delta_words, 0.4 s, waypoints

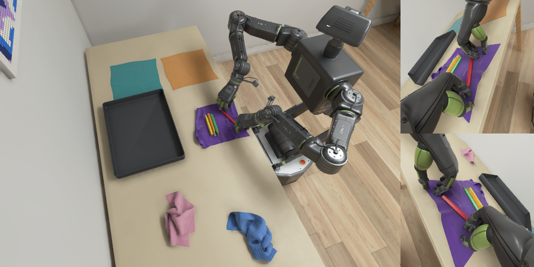R 153 1040 806, 1 100 -1, -66 -1 -75, 11, tips 15 33 125, 21 59 125, 4 59 125, -13 60 121, -27 62 109. L 227 1039 672, 3 100 0, 94 -2 -35, 10, tips 15 -34 125, 21 -59 125, 4 -60 125, -13 -60 122, -28 -62 109. Base. Camera 1835, 0 85 52, 100 0 0

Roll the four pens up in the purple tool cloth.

R left 9 up 28 away 6 tipaway 1 cw 1 tipleft 1 open 5t500499500i500503500m500503500r500503500l500503500 L left 3 up 23 away 10 ccw 1 close 1t500501499i500500500m500500500r500499500 B500500500
